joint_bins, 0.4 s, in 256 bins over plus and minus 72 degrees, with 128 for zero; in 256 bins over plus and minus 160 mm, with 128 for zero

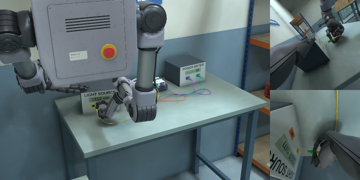R joints -3 -4 97 41 -76 129, 465 -92 56, 58 81 -12, -27 5 -96, 0, tips 16 35 108, 21 54 110, 5 45 64, -12 43 56, -28 40 52. L joints 38 -8 48 51 -82 -89, 570 13 79, 2 -34 -94, -3 94 -34, 32, tips 56 -104 74, 31 -145 94, 5 -156 99, -20 -146 95, -44 -122 85. Torso joints 606. Base. Camera -970 153 789, 87 -28 -40, -32 -95 -3

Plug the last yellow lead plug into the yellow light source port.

128 128 128 128 128 128 0 128 128 128 128 128 128 128 128 128 128 128 128 128 128 128 129 128 122 129 131 124 53 128 128 128 128 129 129 128 128 128 128 128 129 128 128 128 128 128 128 128
